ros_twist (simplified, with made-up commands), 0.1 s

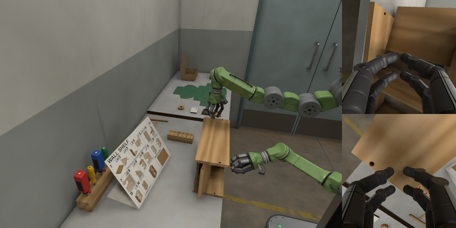R 687 -209 273, 0 0 -100, 69 72 1, 14, tips 18 -15 147, 18 15 147, -18 15 146, -18 -15 147. L 547 36 118, 88 22 -41, 38 19 91, 3, tips 19 9 147, 18 -9 147, -18 -9 146, -18 10 146. Base. Camera 644 890 916, 24 -83 -51, -96 -27 -1

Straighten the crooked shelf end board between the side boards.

right_twist: {linear: {x: 0.000, y: 0.000, z: 0.000}, angular: {x: 0.00, y: 0.00, z: 0.00}}
right_gripper: {position: 0.014}
right_thumb: {thumb_x: 0.000, thumb_y: 0.000, thumb_z: 0.000}
right_index: {index_x: 0.000, index_y: 0.000, index_z: 0.000}
right_middle: {middle_x: 0.000, middle_y: 0.000, middle_z: 0.000}
right_ring: {ring_x: 0.000, ring_y: 0.000, ring_z: 0.000}
left_twist: {linear: {x: 0.003, y: -0.057, z: -0.018}, angular: {x: 0.15, y: -0.07, z: -0.50}}
left_gripper: {position: 0.003}
left_thumb: {thumb_x: 0.000, thumb_y: 0.000, thumb_z: 0.000}
left_index: {index_x: 0.000, index_y: 0.000, index_z: 0.000}
left_middle: {middle_x: 0.000, middle_y: 0.000, middle_z: 0.000}
left_ring: {ring_x: 0.000, ring_y: 0.000, ring_z: 0.000}
cmd_vel: {linear: {x: 0.000, y: 0.000}, angular: {z: 0.00}}
